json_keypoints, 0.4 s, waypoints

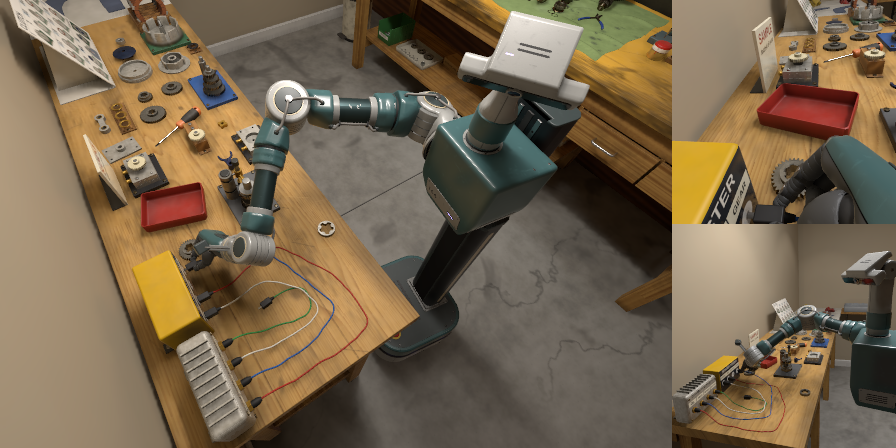R 699 -133 57, 67 2 -74, 3 -100 0, 3, tips 13 34 124, 16 57 126, 7 45 63, -10 43 56, -22 42 51. Base. Camera 551 349 849, -24 -48 -85, -91 40 3
{"arm": {"points": [618.8, -134.9, 146.4, 698.7, -121.4, 57.1, 699.3, -144.1, 57.1], "thumb": [12.5, 33.5, 124.4], "index": [15.8, 57.5, 125.9], "middle": [6.6, 45.0, 63.2], "ring": [-10.0, 43.4, 55.8], "little": [-21.7, 41.6, 51.3]}, "base": [0.0, 0.0, 0.000]}

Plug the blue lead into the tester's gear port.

{"arm": {"points": [628.3, -129.9, 145.6, 708.9, -119.0, 56.8, 709.1, -139.0, 56.8], "thumb": [19.3, 68.2, 108.6], "index": [23.1, 22.7, 107.1], "middle": [6.6, 44.9, 63.0], "ring": [-10.1, 43.7, 55.6], "little": [-21.0, 40.8, 52.1]}}
